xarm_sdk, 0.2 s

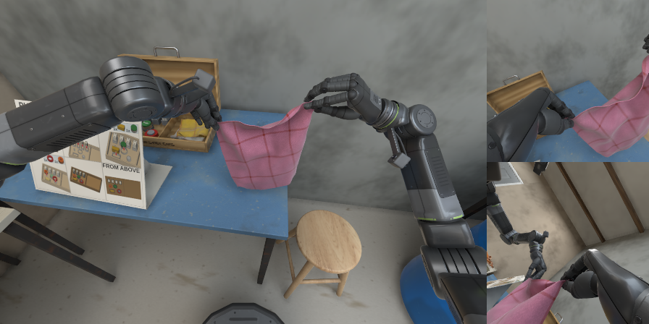R 497 -148 339, 34 90 -29, -23 37 90, 0, tips 12 43 124, 21 50 125, 4 52 126, -13 47 122, -27 49 109. L 518 66 275, 18 -35 -92, -97 11 -23, 0, tips 12 -42 125, 21 -51 126, 3 -51 126, -13 -47 122, -28 -49 109. Base. Head 0 42. Camera 115 0 560, 69 0 -73, 0 -100 0
right.set_servo_cartesian([497.4, -148.2, 338.6, 107.7, 19.4, 165.6])
right.set_gripper_position(0)
right.move_thumb(11.8, 42.8, 124.1)
right.move_index(20.7, 49.7, 125.4)
right.move_middle(3.9, 51.6, 125.9)
right.move_ring(-12.8, 47.5, 121.7)
right.move_little(-27.1, 48.6, 109.4)
left.set_servo_cartesian([517.8, 66.4, 275.4, -166.1, -18.8, -100.8])
left.set_gripper_position(0)
left.move_thumb(12.0, -41.6, 125.2)
left.move_index(20.9, -51.5, 126.0)
left.move_middle(3.2, -51.3, 126.0)
left.move_ring(-12.8, -46.8, 121.9)
left.move_little(-27.8, -49.0, 109.2)
base.move(0.0, 0.0, 0.0)
head.move(0.0, 42.0)

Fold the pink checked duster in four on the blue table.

right.set_servo_cartesian([495.4, -157.9, 321.5, 103.7, 19.8, 160.7])
right.move_thumb(16.8, 61.8, 116.1)
right.move_index(20.2, 38.1, 120.2)
right.move_middle(4.1, 44.1, 122.6)
right.move_ring(-12.7, 47.6, 121.8)
left.set_servo_cartesian([518.5, 66.2, 290.5, -168.6, -10.1, -102.7])
left.move_thumb(16.8, -64.0, 116.6)
left.move_index(19.6, -38.0, 121.2)
left.move_middle(4.7, -45.2, 123.0)
left.move_ring(-12.8, -46.7, 121.9)
left.move_little(-27.8, -49.6, 109.1)
base.move(0.0, -0.1, 0.0)
